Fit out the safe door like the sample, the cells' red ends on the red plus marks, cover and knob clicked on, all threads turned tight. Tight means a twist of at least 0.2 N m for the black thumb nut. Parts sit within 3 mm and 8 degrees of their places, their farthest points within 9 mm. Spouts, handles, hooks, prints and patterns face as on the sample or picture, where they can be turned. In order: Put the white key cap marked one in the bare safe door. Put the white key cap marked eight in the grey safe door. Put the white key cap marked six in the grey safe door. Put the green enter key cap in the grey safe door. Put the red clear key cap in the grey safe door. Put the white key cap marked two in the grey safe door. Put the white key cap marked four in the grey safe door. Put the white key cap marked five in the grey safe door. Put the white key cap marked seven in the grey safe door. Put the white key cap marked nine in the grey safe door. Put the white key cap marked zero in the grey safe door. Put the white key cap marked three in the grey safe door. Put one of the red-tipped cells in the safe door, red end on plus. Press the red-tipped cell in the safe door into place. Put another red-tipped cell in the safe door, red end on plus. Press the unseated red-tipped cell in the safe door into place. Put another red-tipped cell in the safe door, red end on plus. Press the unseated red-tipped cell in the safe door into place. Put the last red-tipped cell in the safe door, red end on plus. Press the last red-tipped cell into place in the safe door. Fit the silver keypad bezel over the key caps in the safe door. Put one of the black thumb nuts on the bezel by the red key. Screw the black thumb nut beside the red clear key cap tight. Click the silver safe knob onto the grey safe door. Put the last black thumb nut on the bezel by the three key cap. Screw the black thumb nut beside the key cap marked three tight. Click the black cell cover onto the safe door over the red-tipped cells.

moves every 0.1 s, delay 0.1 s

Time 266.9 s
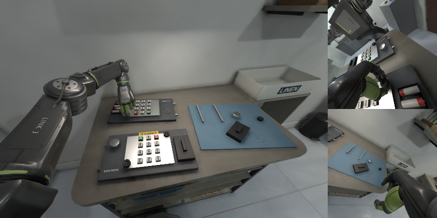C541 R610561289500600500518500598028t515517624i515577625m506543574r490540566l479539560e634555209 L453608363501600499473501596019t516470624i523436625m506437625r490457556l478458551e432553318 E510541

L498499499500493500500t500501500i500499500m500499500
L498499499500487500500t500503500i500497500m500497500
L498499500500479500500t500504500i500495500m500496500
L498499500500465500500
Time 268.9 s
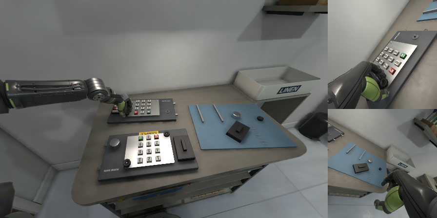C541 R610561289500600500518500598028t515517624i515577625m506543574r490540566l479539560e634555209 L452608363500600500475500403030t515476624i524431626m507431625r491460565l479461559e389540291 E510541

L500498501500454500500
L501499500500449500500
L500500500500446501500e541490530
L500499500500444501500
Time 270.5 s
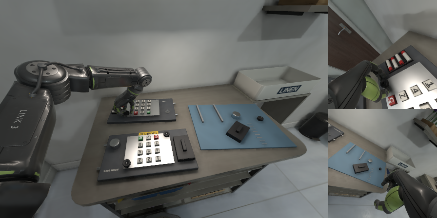C541 R610561289500600500518500598028t515517624i515577625m506543574r490540566l479539560e634555209 L452608363500600500599500514026t515474625i524434626m507433625r491460566l479461559e427540315 E510541

L499499499500504500500i500503499m500501499
L499499500500510500500t501486496i499508498m499505498r500500499l500500499
L499500500500520499500t502476491i498513495m499510495r500500497l501500497
L499499499501536499500t503470488i497515494m499513494
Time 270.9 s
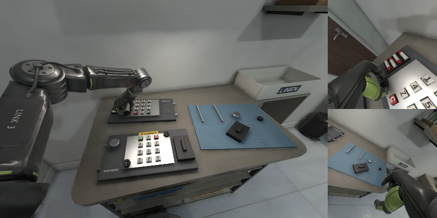C541 R610561289500600500518500598028t515517624i515577625m506543574r490540566l479539560e634555209 L452608363500600499600500502020t516471624i524437626m506436625r491460565l479461559e425540314 E510541

L498499499501549500500i497515494m500513494r500500497l501499497e467489484
L498499499500555500500t502470487i497517494m500514494r499500497
L498498499500555500500t502467486i498518494m500515494l500500498e458496476
L499499499500555500500t502468486r500500497l500500498
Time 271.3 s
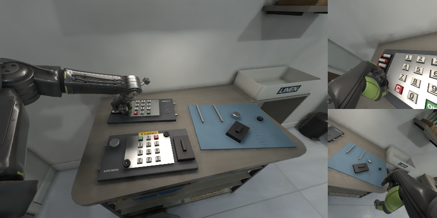C541 R610561289500600500518500598028t515517624i515577625m506543574r490540566l479539560e634555209 L452608363500600500576500436018t517470624i524437625m506437624r490460561l479460555e412537308 E510541

L499499499500556500500t501470487i497517494m500514494l500500498e455514471
L499499499500554499500t501475490i497513495m500511495r500499497l500499498
L499499499500551499500t500481494i497511497m500508497l500499498
L499499499500546499500t499484495i498509497m500507498
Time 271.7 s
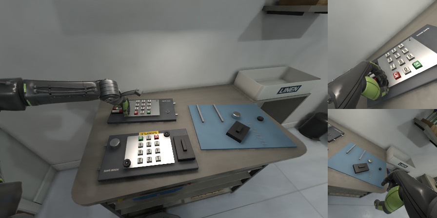C541 R610561289500600500518500598028t515517624i515577625m506543574r490540566l479539560e634555209 L452608363500600500507500400018t516470624i524437625m506436625r490459558l479460552e394541296 E510541

L499499499500540499500t499485496r500499499l500499499
L499499499500537500500t499487496i498509497m500507497
L499499500500535500500t500486496r500499499
L499499500499535499500t500485495i498510497m499508497r499499499
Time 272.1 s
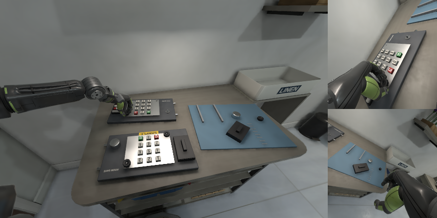C541 R610561289500600500518500598028t515517624i515577625m506543574r490540566l479539560e634555209 L452608363499600500449500414019t515470624i524437626m506436625r490458556l478459551e387545289 E510541

L499499500499535499500t500481493i498512496m499510496e501517505
L500499500500537500500t501478493i498513496m500511496r500499500e504525509
L500499500500541500500t501476491i498514495e510529515
L500499500499545499500m500511495
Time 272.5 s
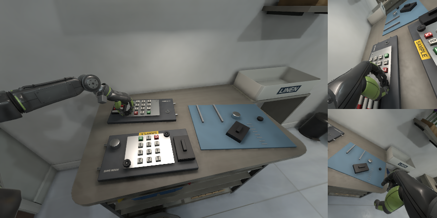C541 R610561289500600500518500598028t515517624i515577625m506543574r490540566l479539560e634555209 L452608363499600500412500452018t516470624i524437625m506437625r490457556l478458551e387552291 E510541

L500499500499549499500
L500499500500554500500t501478492i497513496m499511496
L500499500500556500500
L500499500500556500500e554497535
